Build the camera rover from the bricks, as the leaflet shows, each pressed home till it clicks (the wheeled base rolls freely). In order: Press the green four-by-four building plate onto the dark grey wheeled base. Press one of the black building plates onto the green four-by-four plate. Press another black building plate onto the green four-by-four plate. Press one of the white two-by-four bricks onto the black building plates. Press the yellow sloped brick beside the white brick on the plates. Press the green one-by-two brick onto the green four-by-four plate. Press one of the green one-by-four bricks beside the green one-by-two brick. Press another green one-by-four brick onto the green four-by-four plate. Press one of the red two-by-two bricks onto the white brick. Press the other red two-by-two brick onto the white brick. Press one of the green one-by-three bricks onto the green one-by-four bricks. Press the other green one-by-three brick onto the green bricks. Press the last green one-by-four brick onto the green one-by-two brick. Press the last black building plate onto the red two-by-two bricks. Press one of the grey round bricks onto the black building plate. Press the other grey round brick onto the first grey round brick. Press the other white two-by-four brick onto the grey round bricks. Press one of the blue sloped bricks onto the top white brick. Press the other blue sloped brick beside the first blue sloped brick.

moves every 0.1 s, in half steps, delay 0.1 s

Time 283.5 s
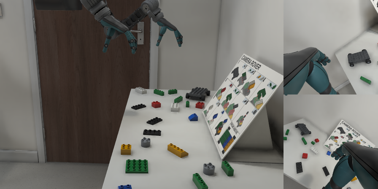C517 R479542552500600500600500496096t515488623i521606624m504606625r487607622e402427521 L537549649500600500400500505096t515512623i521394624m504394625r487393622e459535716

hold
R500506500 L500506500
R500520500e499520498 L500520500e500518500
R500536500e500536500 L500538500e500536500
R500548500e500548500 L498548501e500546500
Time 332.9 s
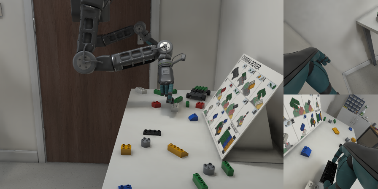C517 R534594554511599498492499400035t515513614i515581614m506544565r490542558e440560571 L524581715500600500400500494096t515512623i521394624m504394625r487393622e414556728

R539498554503462501500
R539496554502464499500
R539496552502464499500
R539498554502462499500e522498485
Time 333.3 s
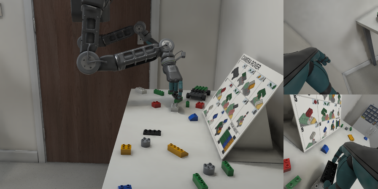C517 R543593566510599502519500402035t515513614i515581614m506544565r490542558e444560570 L524581715500600500400500494096t515512623i521394624m504394625r487393622e414556728

R539498554504462499500e524496485
R539496552504462499500
R541496553504462499500
R539498554504462499500
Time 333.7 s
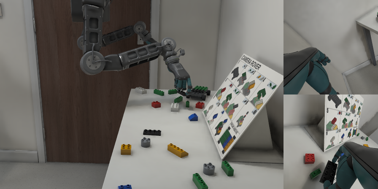C517 R551593577510599506545501411035t515513614i515581614m506544565r490542558e449560567 L524581715500600500400500494096t515512623i521394624m504394625r487393622e414556728

R539498554504462499500
R539498554503462497500
R539498554503464497500
R539498552503464497500
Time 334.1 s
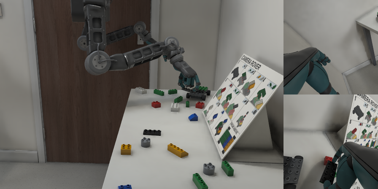C517 R559592589508599510568501426035t515513614i515581614m506544565r490542558e455560566 L524581715500600500400500494096t515512623i521394624m504394625r487393622e413556728

R539500554503462497500t500502499m500500501r500500501
R541502551505462496500e534492489
R534506545505468496500e528494489
R525516531503478497500
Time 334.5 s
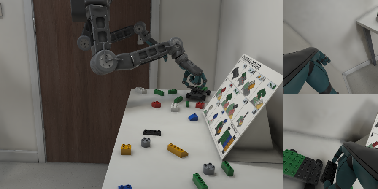C517 R567592600507599514585501447035t515513613i515581614m506544566r490542558e462559565 L524581715500600500400500494096t515512623i521394624m504394625r487393622e413556728

R511518519501488497500
R504510509501494497500
R501502502
hold
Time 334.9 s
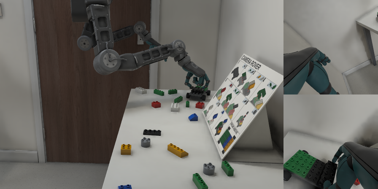C517 R571595605507598516590500457035t515513613i515581614m506544566r490542559e464558565 L524581715500600500400500494096t515512623i521394624m504394625r487393622e414556728

hold
R497510499510500492500
R495520498518500487500
R495522498515500490500
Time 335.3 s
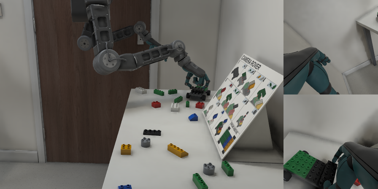C517 R571595605510598518591499458035t515513613i515581614m506544566r490542559e463558564 L524581715500600500400500494096t515512623i521394624m504394625r487393622e414556728

R498514501
R503508503
R503508503
R501506502
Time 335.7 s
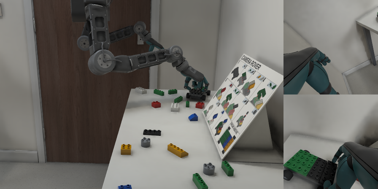C517 R571599605514596525591498458035t515513613i515581614m506544566r490542559e459558563 L524581715500600500400500494096t515512623i521394624m504394625r487393622e414556728

R498504501
hold
hold
hold
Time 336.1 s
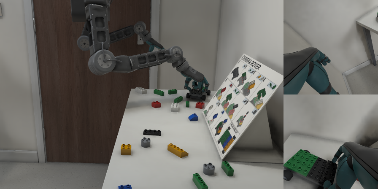C517 R571599606514596525591498458035t515513613i515581614m506544566r490542559e459559564 L524581715500600500400500494096t515512623i521394624m504394625r487393622e414556728

R497498499
R497490497
R499490498
R501496502i501497499
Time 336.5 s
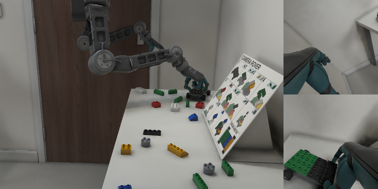C517 R570598605514596525591498458035t515513613i515581614m506544566r490542559e459558563 L524581715500600500400500494096t515512623i521394624m504394625r487393622e414556728

R501502502
R501504502
R501508502i500497499
R501508502
